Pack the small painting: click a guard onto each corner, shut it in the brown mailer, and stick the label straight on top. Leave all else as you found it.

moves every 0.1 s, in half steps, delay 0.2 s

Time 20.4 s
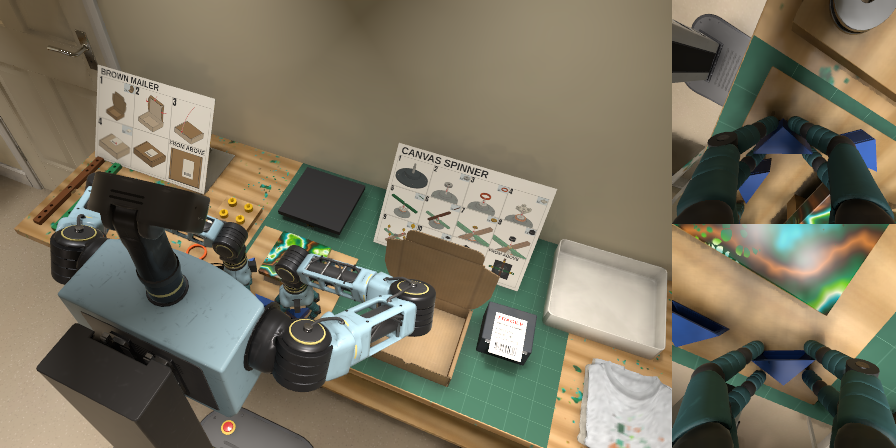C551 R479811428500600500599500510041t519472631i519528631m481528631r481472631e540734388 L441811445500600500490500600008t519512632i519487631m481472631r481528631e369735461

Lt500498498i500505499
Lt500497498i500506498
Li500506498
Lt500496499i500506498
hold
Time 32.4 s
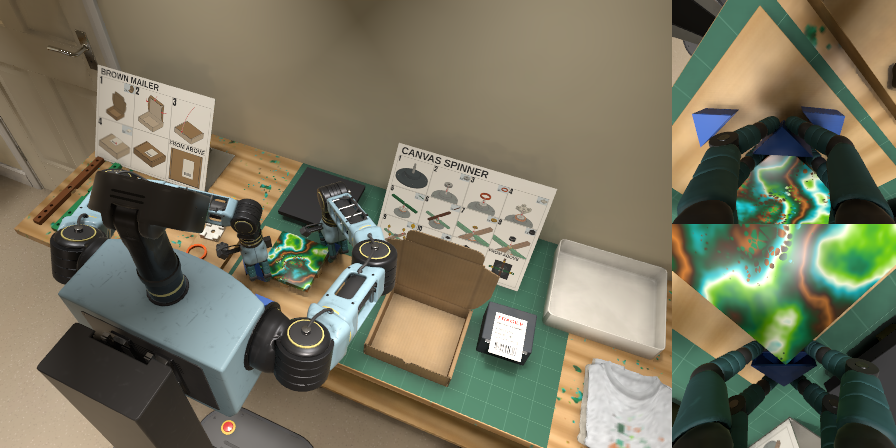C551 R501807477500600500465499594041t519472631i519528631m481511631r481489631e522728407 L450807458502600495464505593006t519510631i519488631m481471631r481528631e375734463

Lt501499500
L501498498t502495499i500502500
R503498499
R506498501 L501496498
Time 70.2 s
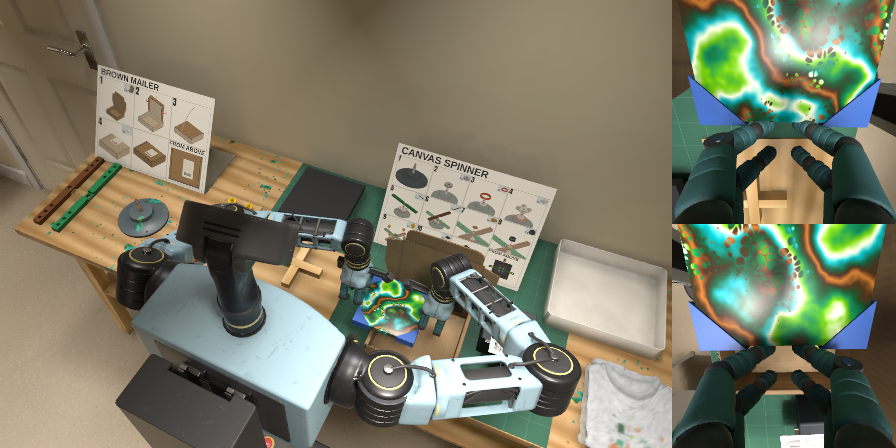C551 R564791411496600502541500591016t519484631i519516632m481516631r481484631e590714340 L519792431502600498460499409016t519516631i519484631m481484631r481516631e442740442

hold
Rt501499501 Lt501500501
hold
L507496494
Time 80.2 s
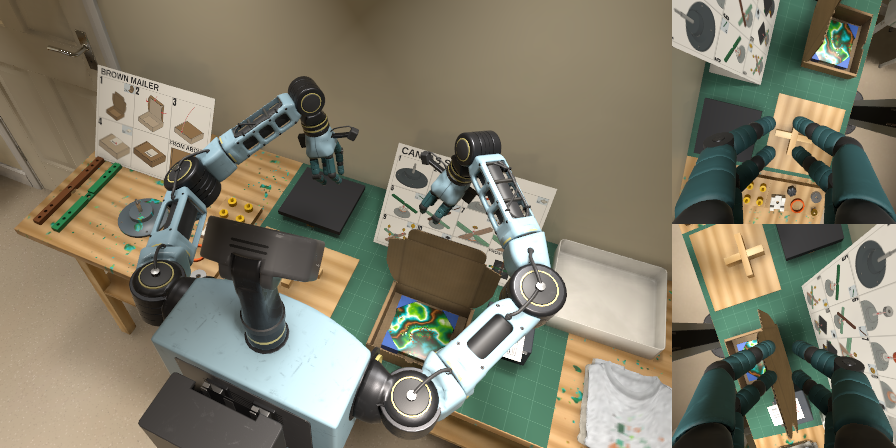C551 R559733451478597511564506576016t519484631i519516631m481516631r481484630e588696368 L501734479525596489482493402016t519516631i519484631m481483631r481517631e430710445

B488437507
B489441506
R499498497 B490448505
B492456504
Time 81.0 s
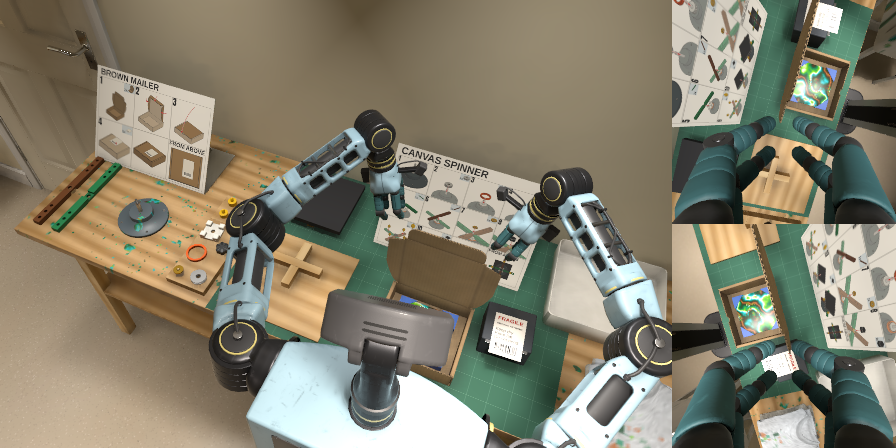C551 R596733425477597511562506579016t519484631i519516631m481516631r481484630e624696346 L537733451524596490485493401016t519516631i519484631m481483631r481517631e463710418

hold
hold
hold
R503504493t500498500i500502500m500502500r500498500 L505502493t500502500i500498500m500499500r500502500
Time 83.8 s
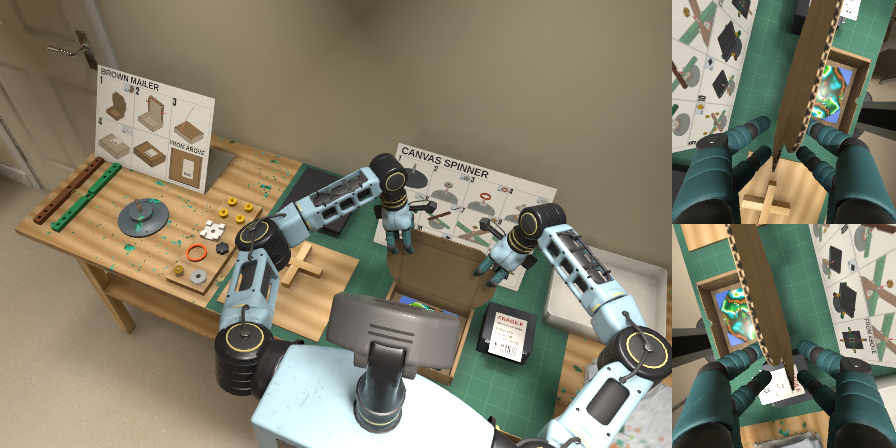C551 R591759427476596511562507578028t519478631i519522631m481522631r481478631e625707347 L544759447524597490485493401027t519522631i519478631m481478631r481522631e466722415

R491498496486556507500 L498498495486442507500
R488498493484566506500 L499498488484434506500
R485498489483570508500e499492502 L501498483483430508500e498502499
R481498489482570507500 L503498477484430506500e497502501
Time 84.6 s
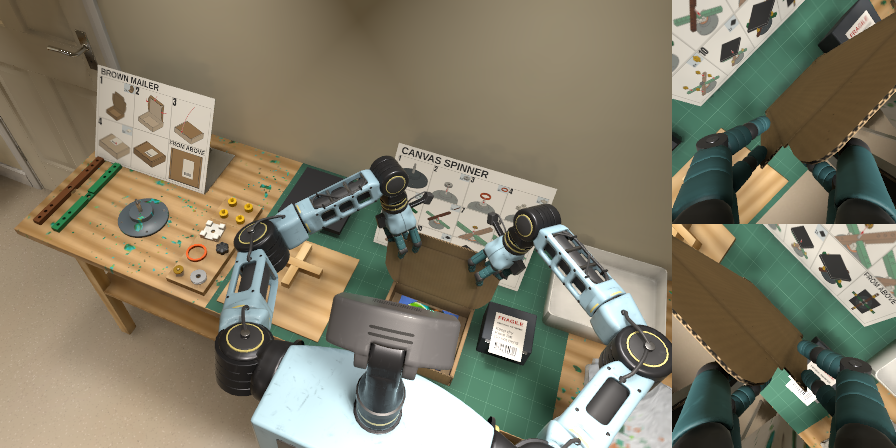C551 R588759426476597510593519533029t518477631i519522631m481528632r481478631e625706347 L544759445523597490539482410029t518523631i519478631m481472632r481522631e465723415

R461500509495520502500t500504499i500492497m500480495r500508497 L531502479t501495499i500509498m500515497r500492498
Rt501500500i500499500m500487497r500500501 L525502483496490500500t500493498i500514496m500524494r500487496
R477500503499504502500t501497501i500501501m500493498r500494502 L516500488498496499500t500490497i500515495m500528494r500485495
Rt501496501i500501501m500496499r500493503 Lt500494498i500510496m500523495r500492497
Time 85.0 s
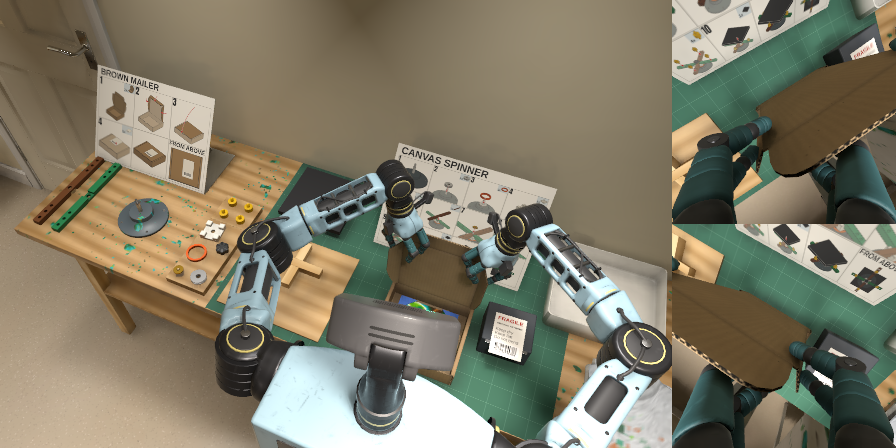C551 R584759426477597510597522511013t518484629i519514628m481523631r481490627e624705348 L547759442523597490558478421023t519520630i519481630m481464632r481519630e467723415

R489498500i500501501m500497500r500493502 Lt500498500i500504499m500514497r500501501
Rt500497501m500497499 Lt500501500i500500499m500507498r500507503
Ri500499500m500497500r500496501 Lt500502501i500498501m500505499r500509503
Rt500498501i500502500m500497500r500496501 Lt501503501i500497501m500504499r500507502
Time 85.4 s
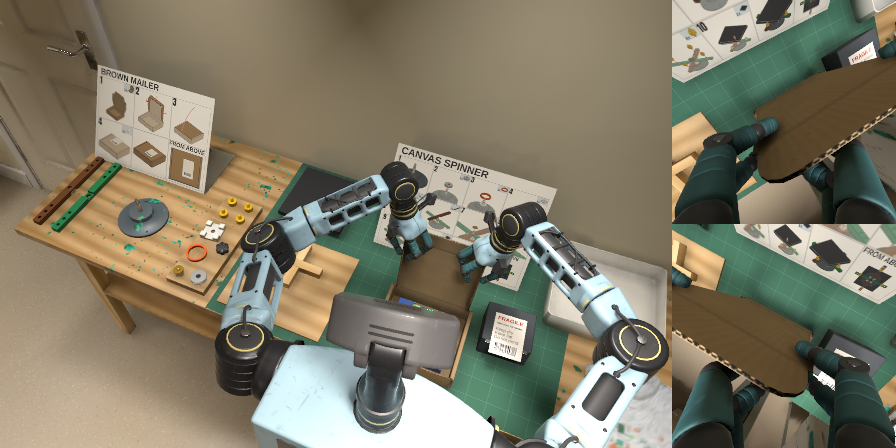C551 R582759427477597510597523509023t519481630i519520630m481524631r481484630e623705349 L549759441523597490560478423013t518516629i519486629m481475631r481508627e468723415

Li500497501m500503500r500506502
Rm500495499 Lt500503500i500497500m500503499
Rt500499500 Lt500502500i500497501r500504501
Rm500494499r500499500 Lm500504499
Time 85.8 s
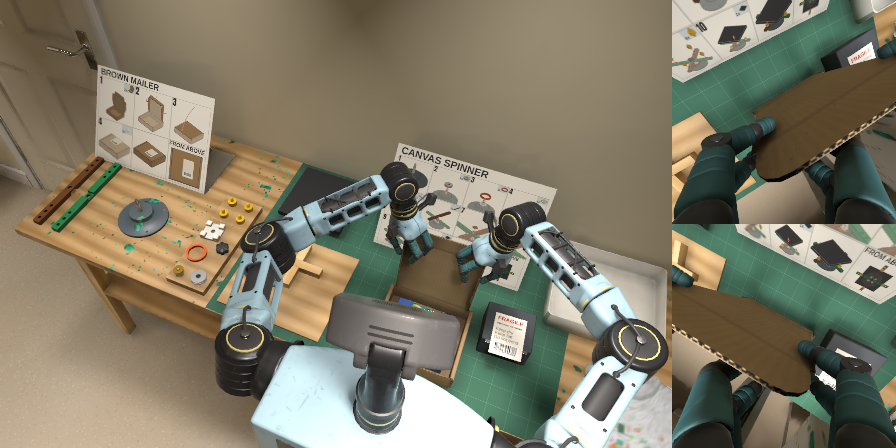C551 R582759427476597510597523509027t519479631i519522631m481526632r481480631e623705349 L549759441523597490560478423019t519519631i519483630m481472631r481516630e468723415

Rm500493499 Lt500502500i500495501m500509499r500504500
Lt500501501m500511500
R496500500m500492499 L503500497i500496500m500512499
Ri500500501m500492499 Li500499500m500514498
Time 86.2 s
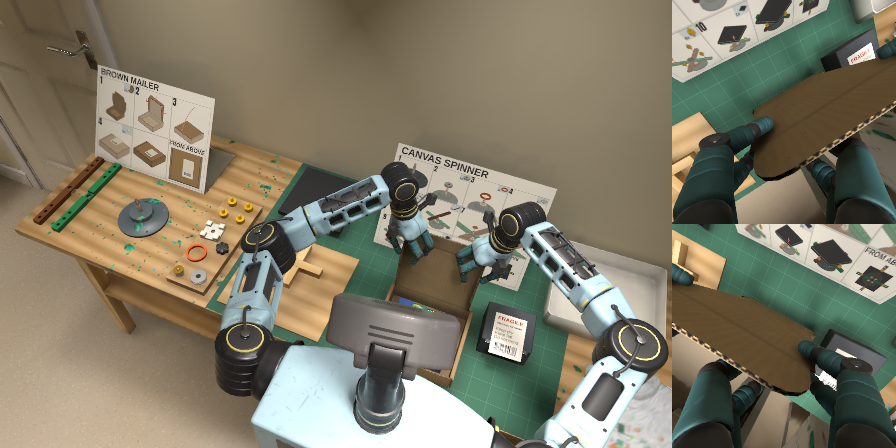C551 R582759427476597510597523509028t519478631i519522631m481525631r481478631e623705349 L549759441523597490560478423024t519521630i519480631m481470631r481520631e468723415

Rm500491498 Lm500514498
Lm500515497
R499500497m500491498 L502500496m500516497
R510500493502494501500 L491498500503506499500
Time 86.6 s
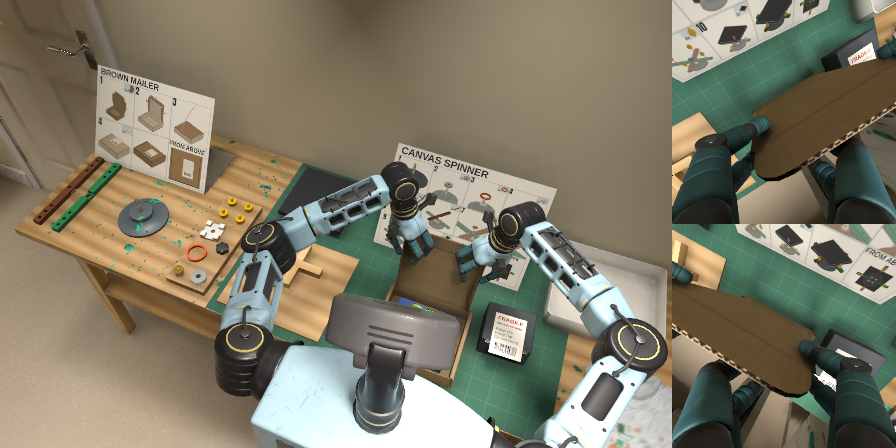C551 R582759427476597510597523509029t519478631i519523631m481524632r481478631e623705349 L549759441523597490560478423028t519522631i519477631m481472632r481522631e469723415

R520498489504488500500m500491498 L480498506503514497500m500515496
R529498489507474499500i500499499 L473498512506526496500m500514496
R531496489511460496500 L471496516509540495500
R530478491511458496500 L473478517511542496500
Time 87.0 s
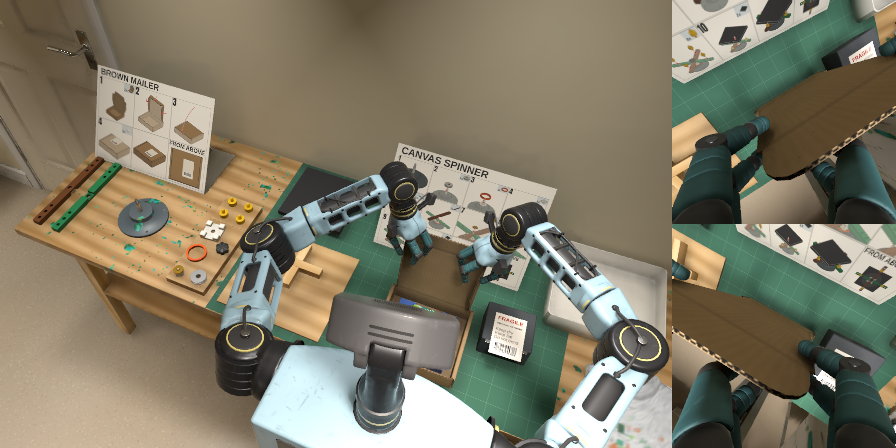C551 R583759426476597510597523511029t519478631i519523632m481522631r481478631e624706349 L548759441523597490558478422028t519522631i519478631m481478632r481522631e468723415

R527454492509464495500m500496499 L474454515508536497500m500505498
R528424491506476496500m500498499e506470492 L472422514505522498500m500502499
R530402487m500502500e504456491 L471400511503512499500m500497500
R528392486m500505501 L469392511m500492502
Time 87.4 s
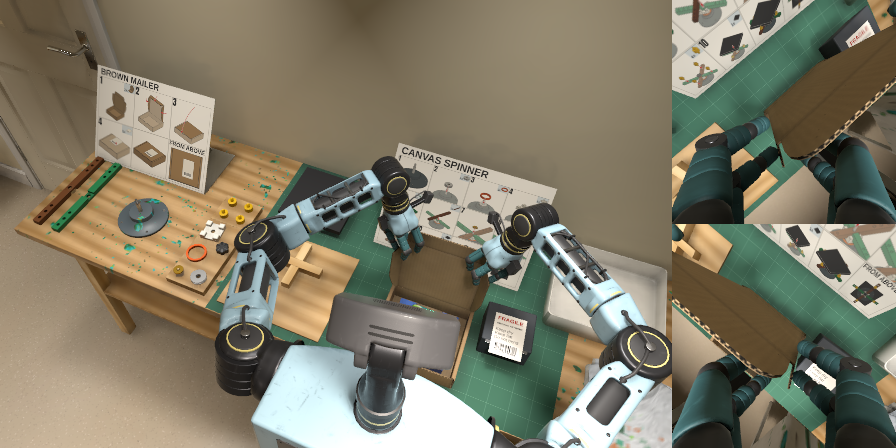C551 R588757425476596511593520530028t519478631i519522631m481517630r481478631e626705346 L544757444523597490541481411028t519522631i519478631m481487629r481522631e465722415

R526396485500498500500m500506501 L473394508m500491502
R518420488 L480420506m500493502
R512452492 L488452501
R504478495
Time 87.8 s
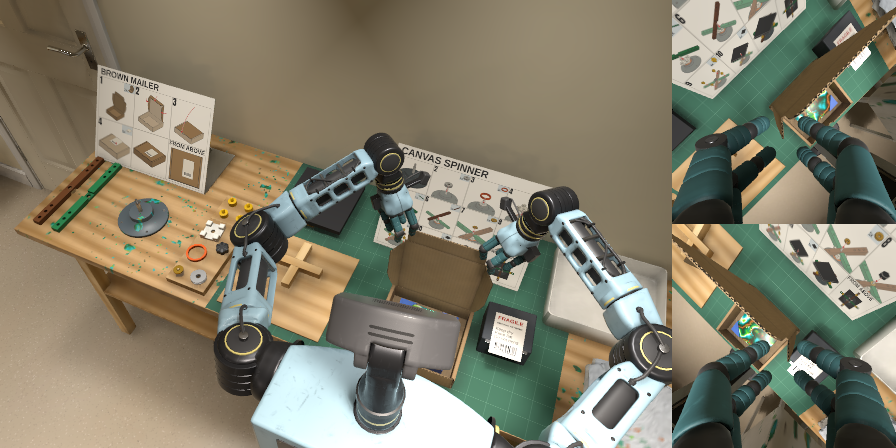C551 R592742423476597511592518535028t519478631i519522631m481520630r481478631e627699344 L540742446524597490537482409028t519522631i519478631m481482630r481522631e464716416

hold
hold
L499498497
hold
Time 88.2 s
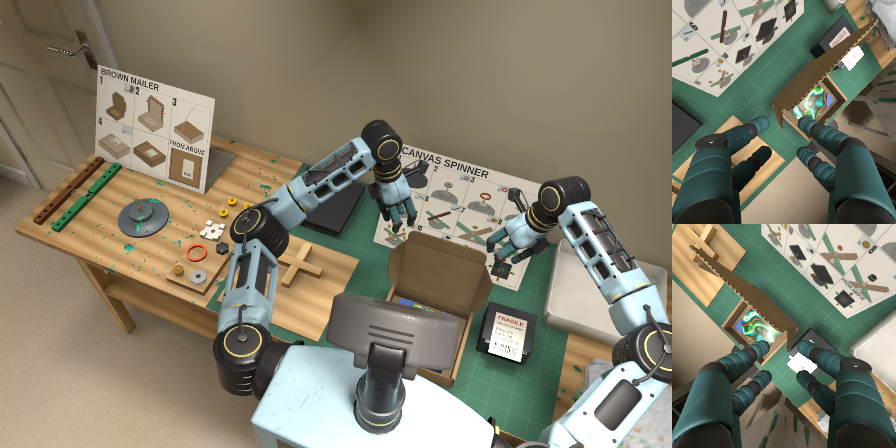C551 R594736423476597511592519535028t519478631i519522631m481522631r481478631e627697344 L538736447523597490537481409028t519522631i519478631m481478631r481522631e465713416

R508508492510496502500 L510500493508508501500
R517518486522492505500 L522502490518518504500
R533534475538486508500 L540506483532532507500
R546548465552480510500 L555508474543544512500e530482500
R554562461565476511500e570560365 L568510469553552514500e536484498
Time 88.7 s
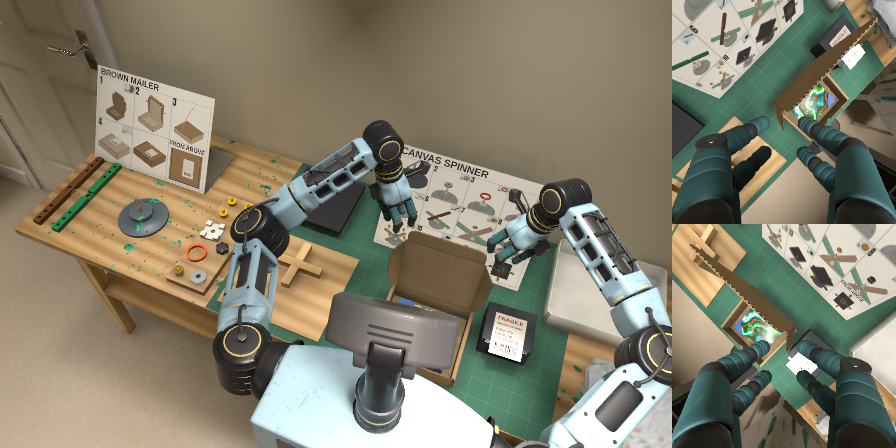C551 R594737423476596512591518537028t519478631i519522631m481522631r481478631e628698342 L539736447523597491535483408028t519522631i519478631m481478631r481522631e466713416

R558574458573472512500e559564351 L572512466558558517500
R544592465573472512500 L575514468561562516500
R529610473569472513500 L573516469563562517500
R511614485559478510500 L567516471559560515500
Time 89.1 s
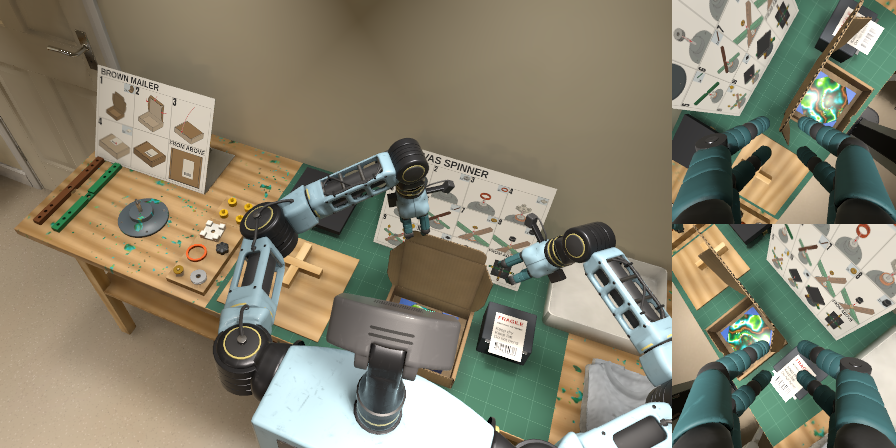C551 R601745418468587538585509552028t519478631i519522631m481522631r481478631e639706323 L549738443516598511510510401028t519522631i519478631m481478631r481522631e470710416

R501606494549484508500 L560518474553552514500
R497576497533490506500 L544536480542540510500
R496546498 L524556484531526503500
L509558489531514494500e487526501
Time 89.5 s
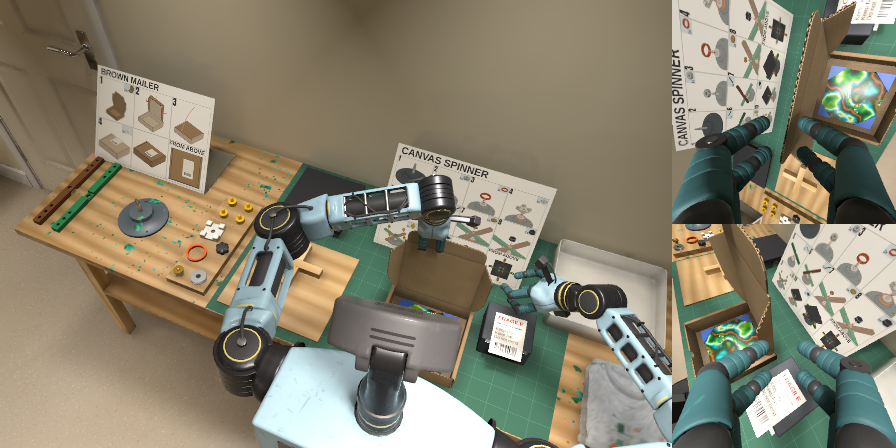C551 R605760416457570557578496563028t519478631i519522631m481522631r481478631e642716308 L558740440515593534481537409028t519522631i519478631m481478631r481522631e477710415

L500546491538506488500e475522502
L495530491553502479500e471518502
L494522489566500474500
L495518487575500469500
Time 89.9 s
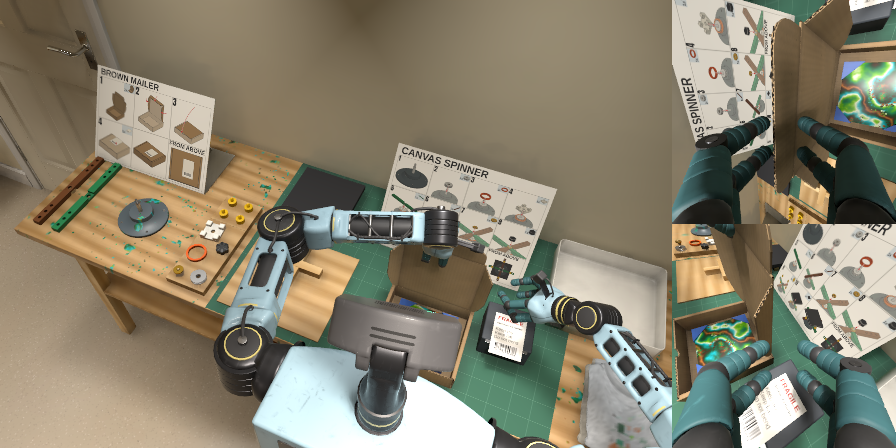C551 R605767416454563563576491565028t519478631i519522631m481522631r481478631e642718306 L563748438520583551468555423028t519522631i519478631m481478631r481522631e476713415

L494518484580502467500
R498498499 L491516476580502467500
L487514466577502468500e508540492
L483516460575502469500i500502500e522538490
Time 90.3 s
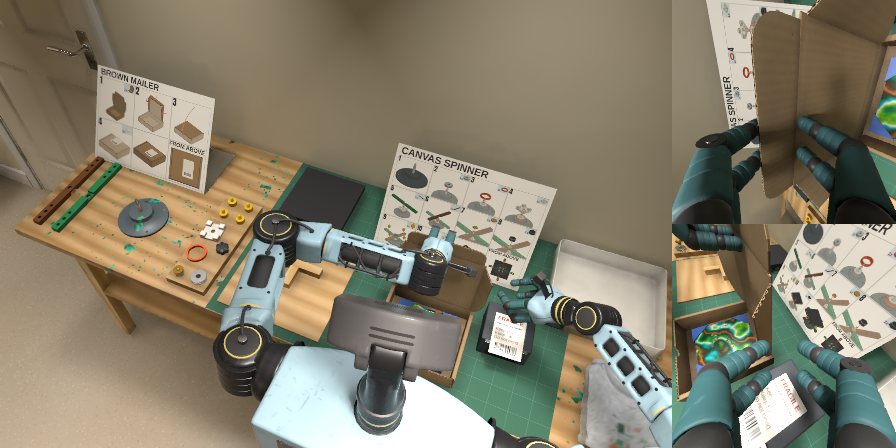C551 R604767416454563563576491565028t519478631i519522631m481522631r481478631e642718306 L563751437530556577478583448028t519522631i519478631m481478631r481522631e472717415

L483516460572500470500e532538488
L484518462572500470500i500505500m500504499e540540485
L486520468574500471500t500501500i500506499m500505499e540554478
L488524473574500471500m500506499e535572470
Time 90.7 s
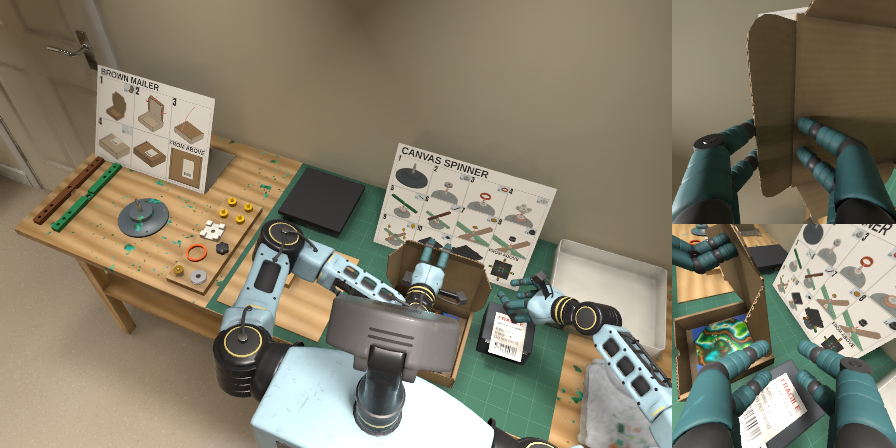C551 R604767416454563563576491565028t519478631i519522631m481522631r481478631e641718307 L561752432537517591493599485031t518521631i519474632m481474632r481523631e474722414

L490528478571500472500i500507498m500506498e528586462
L491532481561500475500m500506498r500500501e518588460
L492534483550500480500t500502501i500506498m500506498e511580461
L491540485534500487500i500506498e503570462
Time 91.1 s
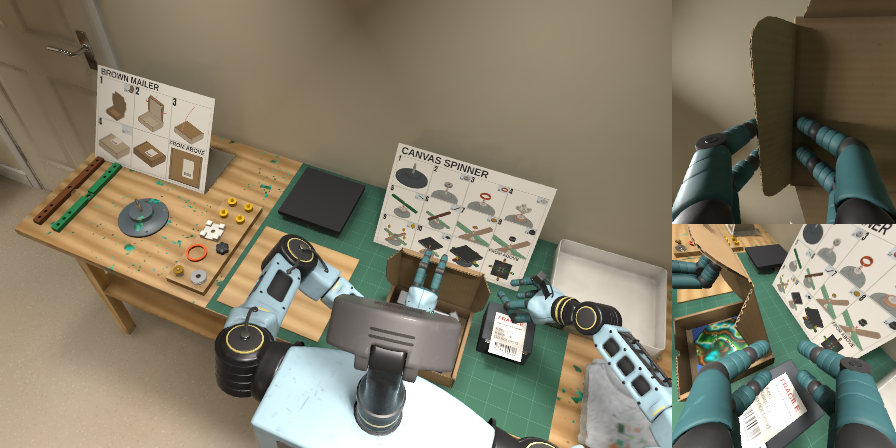C551 R605767416454563563576491564028t519478631i519522631m481522631r481478631e641718307 L559754428537477590508597521028t518521631i519476632m481476632r481522630e479731411

L493546490523500493500t500502501m500505499e496564463
L495548496510498498500m500505499e491556466
L497548503t500500499e488552467
L498542505491498505500e479542473
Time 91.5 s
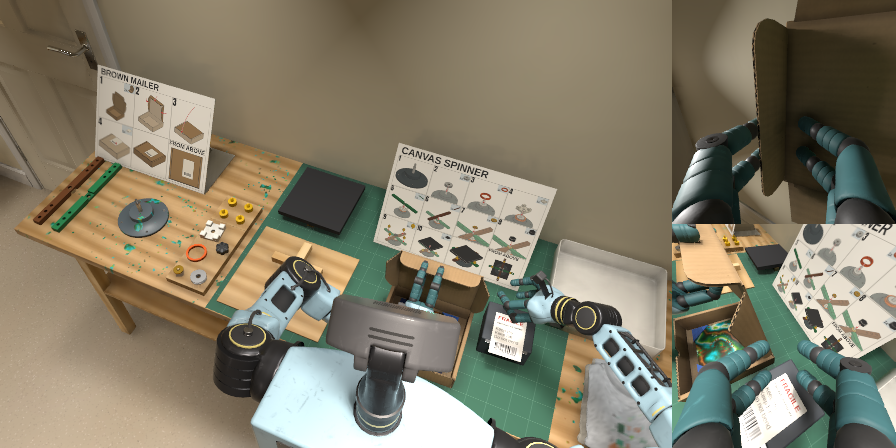C551 R604767416454563563576491564028t519478631i519522631m481522631r481478631e641718307 L558759426534455582518589542028t518523631i519478631m481478631r481522631e480743405

L499536508480498511500t500499500e469534480
L498524505478500510500i500508498m500508498e470522489
L498516505
Lm500508498
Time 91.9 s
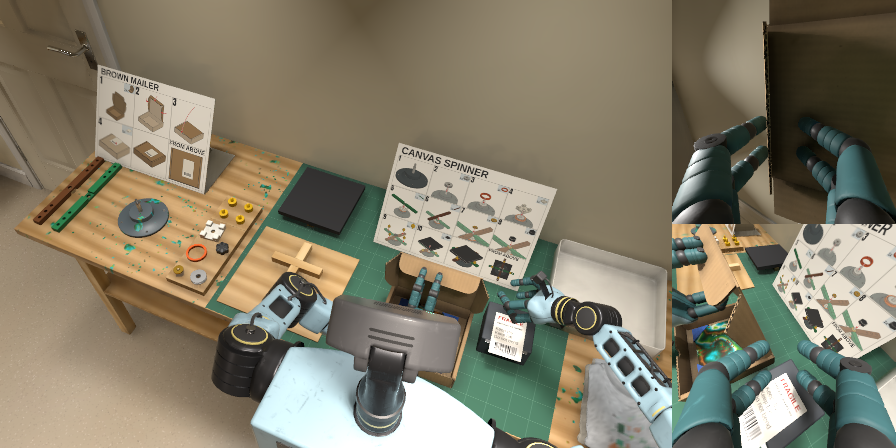C551 R604767416454563563576491564028t519478631i519522631m481522631r481478631e641718307 L559765426534456583517590541030t518522631i519476631m481475632r481522631e478749401

L497504503497498503500
hold
hold
Li500505499
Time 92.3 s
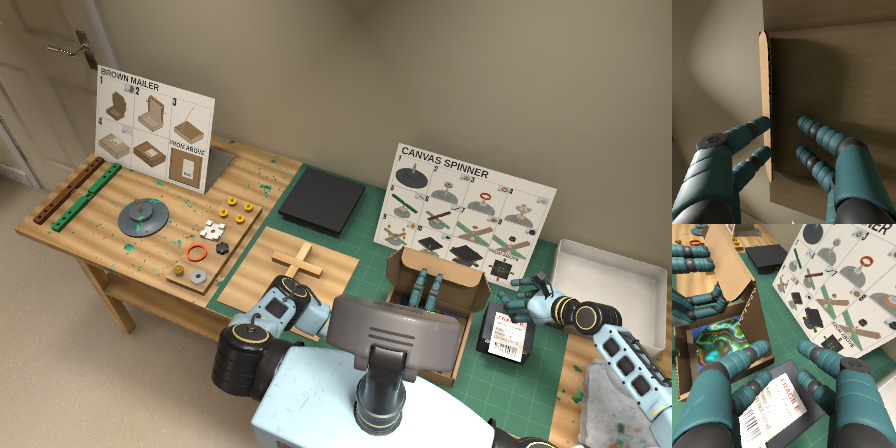C551 R605767416454563563576491564028t519478631i519522631m481522631r481478631e641718307 L559766426536463585514593534027t518522631i519479631m481479631r481522631e475751400

Lm500505499
hold
Li500499501m500499501
R494498499 Li500496501m500496501
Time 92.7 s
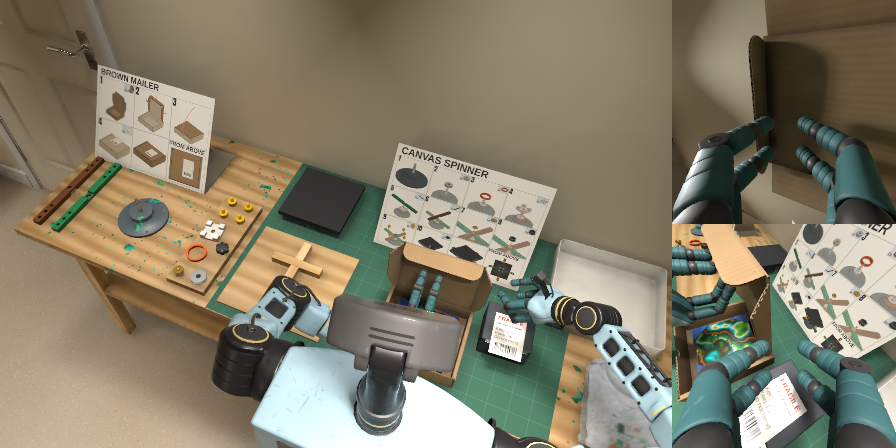C551 R605767416454563563576491564028t519478631i519522631m481522631r481478631e641718307 L559767426536463586514593534023t518522631i519482630m481483630r481522631e475751400

Li500495501m500495501
hold
hold
hold
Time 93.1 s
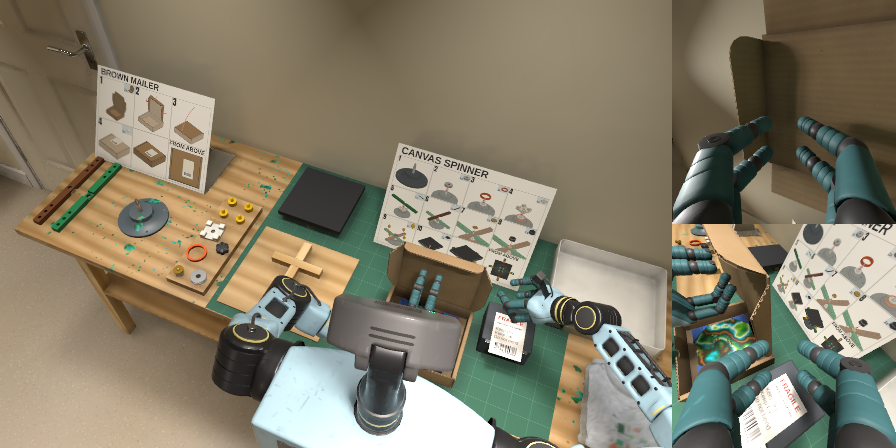C551 R604767416454563563576491564028t519478631i519522631m481522631r481478631e641718307 L559767426536463586513593534026t518522631i519480631m481480631r481522631e475751400

L496488498511500496500
L495476496518500493500e502504495
L497464501e495504498
L500458509506500496500e488498503
L501454512496500500500
